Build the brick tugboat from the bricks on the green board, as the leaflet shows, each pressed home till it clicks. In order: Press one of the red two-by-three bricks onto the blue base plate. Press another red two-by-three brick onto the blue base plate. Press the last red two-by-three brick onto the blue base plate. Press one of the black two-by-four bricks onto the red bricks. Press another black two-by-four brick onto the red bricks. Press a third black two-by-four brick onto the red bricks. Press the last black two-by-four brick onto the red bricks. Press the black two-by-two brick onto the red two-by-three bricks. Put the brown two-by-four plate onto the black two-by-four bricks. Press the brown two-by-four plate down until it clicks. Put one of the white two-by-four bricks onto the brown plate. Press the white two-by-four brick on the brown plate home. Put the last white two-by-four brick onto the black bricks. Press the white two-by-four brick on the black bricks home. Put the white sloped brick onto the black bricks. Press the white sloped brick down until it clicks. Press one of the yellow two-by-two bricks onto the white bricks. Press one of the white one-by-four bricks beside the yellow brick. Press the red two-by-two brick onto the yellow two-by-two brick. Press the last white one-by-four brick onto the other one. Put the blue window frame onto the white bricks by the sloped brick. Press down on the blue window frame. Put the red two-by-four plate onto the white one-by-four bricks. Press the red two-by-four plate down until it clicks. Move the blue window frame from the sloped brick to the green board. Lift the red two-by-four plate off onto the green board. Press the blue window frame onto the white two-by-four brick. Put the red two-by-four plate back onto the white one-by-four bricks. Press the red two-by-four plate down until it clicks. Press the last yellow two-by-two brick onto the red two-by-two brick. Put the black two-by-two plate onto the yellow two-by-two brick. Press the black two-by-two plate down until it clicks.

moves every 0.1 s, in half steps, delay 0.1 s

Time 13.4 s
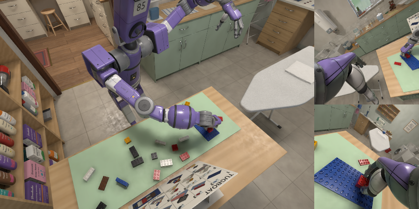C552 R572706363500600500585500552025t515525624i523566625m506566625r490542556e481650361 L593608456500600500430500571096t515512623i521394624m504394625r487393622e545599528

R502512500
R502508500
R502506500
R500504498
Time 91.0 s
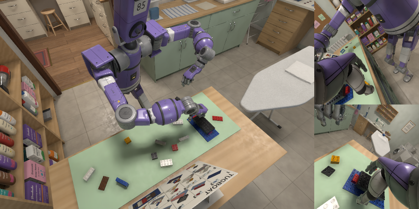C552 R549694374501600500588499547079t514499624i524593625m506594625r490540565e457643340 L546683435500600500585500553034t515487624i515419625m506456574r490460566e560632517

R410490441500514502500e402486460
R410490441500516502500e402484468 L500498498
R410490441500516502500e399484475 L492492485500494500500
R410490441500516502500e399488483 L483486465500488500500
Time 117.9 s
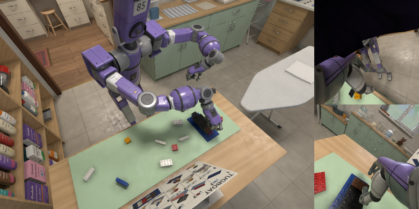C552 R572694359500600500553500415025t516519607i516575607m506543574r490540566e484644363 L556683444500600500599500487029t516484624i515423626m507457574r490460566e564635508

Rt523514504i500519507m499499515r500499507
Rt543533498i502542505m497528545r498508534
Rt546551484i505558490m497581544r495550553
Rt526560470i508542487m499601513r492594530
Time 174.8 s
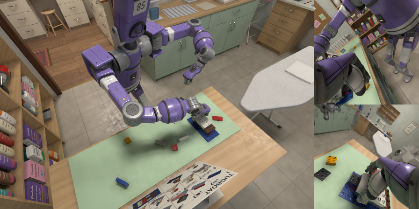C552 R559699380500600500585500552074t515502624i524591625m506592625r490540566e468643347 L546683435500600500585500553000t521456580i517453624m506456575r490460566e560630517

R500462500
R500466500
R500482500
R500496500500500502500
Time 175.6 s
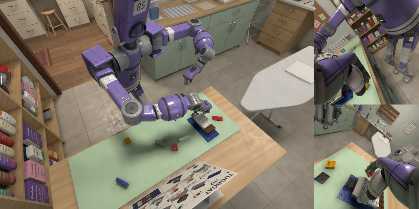C552 R559692380500600500585500552074t515502624i524591625m506592625r490540566e469640347 L546683435500600500585500553000t521456580i517453624m506456575r490460566e560630517

Rt553546487i501529490m500532497r498508533
Rt549568468i502537482m499544489r495549553
Rt516576455i502531480m498546478r492593531
Rt488559461i501519485m498525485r493594495
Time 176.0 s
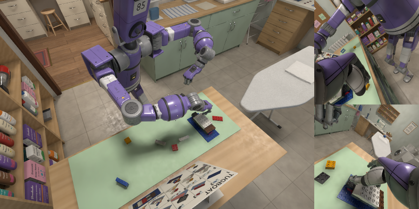C552 R559692380500600500585500552056t574558605i526626612m506630619r486566616e469640347 L546683435500600500585500553000t521456580i517453624m506456575r490460566e560630517

Ri500509492m499512490r498557476
Rt493510491i499500501m500501499
Rt497494505i494477518m499478514r501495504
Rt494479513i491445527m499431516r503451522
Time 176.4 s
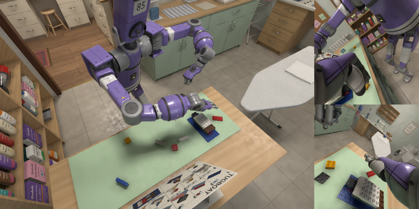C552 R559692380500600500585500552026t560602574i525638603m504648607r482644599e469640347 L546683435500600500585500553000t521456580i517453624m506456575r490460566e560630517

Rt483465513i492422519m501403482r506409502
Rt471457502i497434505m503424455r507412462
Rt472463496m502467459r505450451
Rt480476493i501487497r502487469
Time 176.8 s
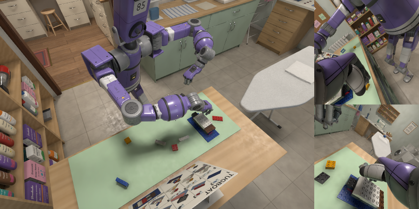C552 R559692380500600500585500552000t536562586i516556627m506546587r489544588e469640347 L546683435500600500585500553000t521456580i517453624m506456575r490460566e560630517

Rm500498493
Rt495498497i500498499m500500495r500500494
R500502498503500495500t498499499i500498499e492500494
R497504497509500487500t499499499
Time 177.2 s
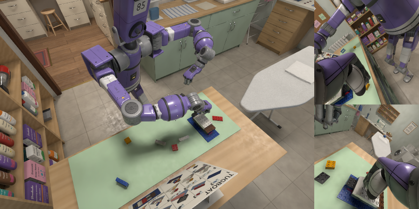C552 R559692380500600500585500552000t522545581i517549625m506543575r490540568e468640346 L546683435500600500585500553000t521456580i517453624m506456575r490460566e560630517

R495508495516500482500i500498500
R495510495522500478500i500498500
R497510495522500478500i500499500
R497508495520498479500i500501500
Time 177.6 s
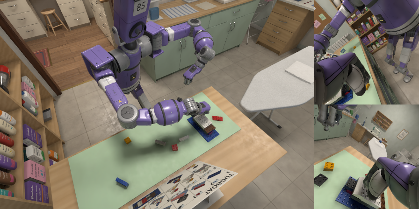C552 R559694379513598512584483551000t521544580i517547624m506544575r490540567e461648343 L546683435500600500585500553000t521456580i517453624m506456575r490460566e560630517

R499506496517498484500
R499506496511500487500
R500504498506500492500i500502501
Ri500502501
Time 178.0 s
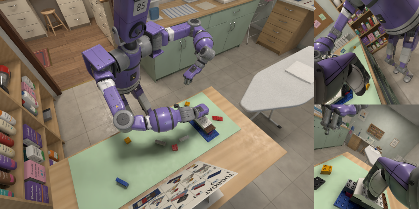C552 R559695379524595522581469549000t521544580i518546624m506544575r490540567e457654343 L546683435500600500585500553000t521456580i517453624m506456575r490460566e560630517

hold
hold
R500504500
R498506500
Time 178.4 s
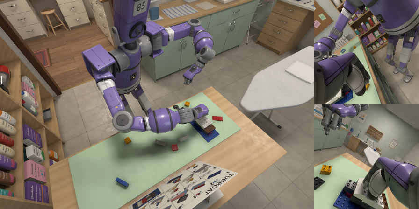C552 R559695379524594522581468549000t521544580i518548625m506544575r490540567e456654343 L546683435500600500585500553000t521456580i517453624m506456575r490460566e560630517

R499514502
R500522500
R500530500
R498538500i499501500
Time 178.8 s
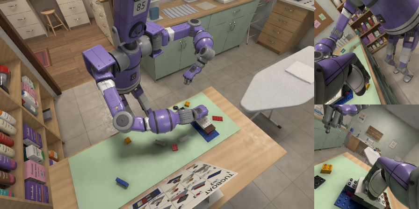C552 R559697379525594523581467549000t521544580i518547624m506544575r490540567e456656344 L546682435500600500585500553000t521456580i517453624m506456575r490460566e560630517

R498540500
hold
Ri500499500
R500532498
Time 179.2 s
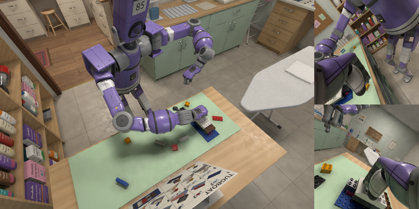C552 R559697379526594523580466549000t521544580i517547624m506544575r490540567e456657344 L545683435500600500585500553000t521456580i517453624m506456575r490460566e560630517

R500520498e502496500
R500506498i499502501e501490498
R500502498e501492498
Re500498500
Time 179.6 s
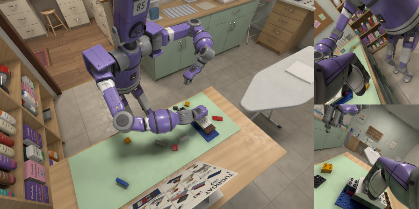C552 R559697379524594523581467549000t521544580i517547624m506544575r490540567e456655344 L546683435500600500585500553000t521456580i517453624m506456575r490460566e560630517

hold
hold
Ri499502501
hold
Li500498501
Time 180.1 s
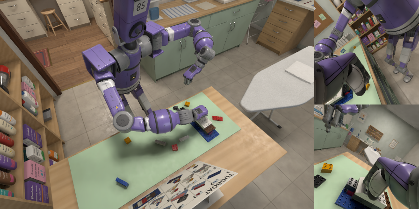C552 R559697379524594522581468549000t521544580i517548624m506544575r490540567e456655344 L546682435500600500585500553000t521456580i517453624m506456575r490460566e560630517

Lt500500508i499490503m500500504
Ri499500500 Lt498508528i499477504m499498520
Ri500499500 Lt496531542i501460503m499477542
Ri499500500 Lt495549533i505455498m500445543
